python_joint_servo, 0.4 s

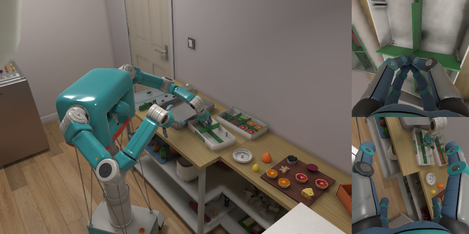R joints 59 44 -22 106 105 -85 67, 425 -96 410, -4 77 -64, 100 3 -4, 126, tips 0 -73 123, 72 0 123, 0 72 123, -72 0 123. L joints 37 49 -42 91 -145 86 -55, 527 397 82, 31 31 -90, -1 -95 -33, 1, tips 0 7 124, 7 0 124, 0 -7 125, -6 0 125. Torso joints 525. Base. Camera 804 -1185 1172, -25 80 -54, 96 28 -3
right.servo_j([1.021, 0.764, -0.389, 1.854, 1.824, -1.476, 1.171])
right.gripper.move(0.126)
right.move_thumb(0.000, -0.073, 0.123)
right.move_index(0.072, 0.000, 0.123)
right.move_middle(0.000, 0.072, 0.123)
right.move_ring(-0.072, 0.000, 0.123)
left.servo_j([0.647, 0.858, -0.738, 1.587, -2.537, 1.500, -0.963])
left.gripper.move(0.001)
left.move_thumb(0.000, 0.007, 0.124)
left.move_index(0.007, 0.000, 0.124)
left.move_middle(0.000, -0.007, 0.125)
left.move_ring(-0.006, 0.000, 0.125)
torso.move(0.525)
base.move(0.000, 0.000, 0.000)

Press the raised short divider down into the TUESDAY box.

right.servo_j([1.022, 0.763, -0.389, 1.853, 1.824, -1.476, 1.171])
left.servo_j([0.631, 0.835, -0.761, 1.542, -2.563, 1.450, -0.958])
left.gripper.move(0.000)
left.move_thumb(0.000, 0.002, 0.121)
left.move_index(0.000, 0.000, 0.121)
left.move_middle(0.000, 0.000, 0.120)
left.move_ring(0.002, 0.000, 0.121)
